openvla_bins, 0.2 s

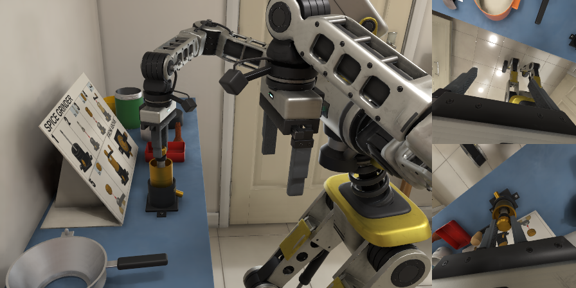R -137 14 958, -3 90 43, -25 41 -88, 28. L 95 30 564, -3 90 43, -17 -43 89, 110. Base. Camera 589, 2 -90 -43

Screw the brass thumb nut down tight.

128 128 128 126 208 166 0 128 128 128 128 128 128 255 128 128 128
